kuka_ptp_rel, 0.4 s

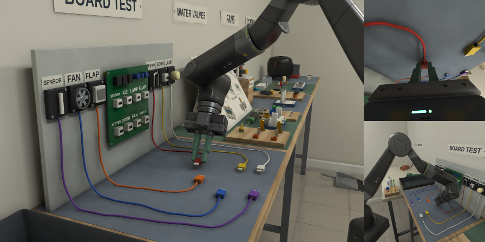R joints 58 51 68 34 77 -123, 399 -420 908, 36 45 -82, -79 62 -1, 17. Torso joints 453. Camera 713 402 1230, -30 -92 -24, -95 30 1

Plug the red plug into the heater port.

PTP_REL {A1 -1.04, A2 -8.01, A3 5.96, A4 4.37, A5 -8.43, A6 16.29}
GRIP(0.2)
